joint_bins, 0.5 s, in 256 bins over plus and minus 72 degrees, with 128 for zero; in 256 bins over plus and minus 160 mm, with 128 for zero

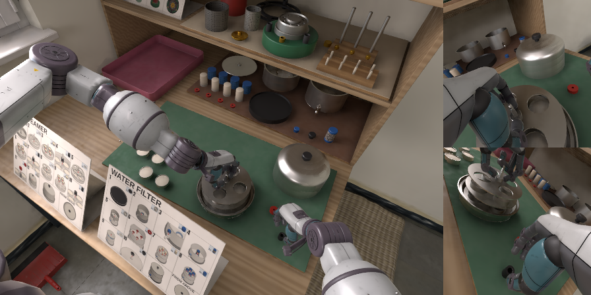R joints 78 71 -79 111 77 -37 -8, 620 -299 72, -1 1 -100, 69 72 0, 38, tips 21 29 153, 34 87 154, 9 87 155. L joints 105 34 -110 117 29 -60 104, 646 -45 111, 2 -24 -97, -99 10 -4, 12, tips 24 -34 133, 26 -78 136, 8 -56 79. Torso joints 483. Base. Camera 201 -303 926, 53 34 -77, 58 -82 3

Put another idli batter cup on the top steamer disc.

128 128 128 128 128 128 128 83 128 128 128 128 128 128 128 128 128 139 145 117 133 134 153 98 47 128 129 127 127 123 128 128 129 137 128 128 128 128
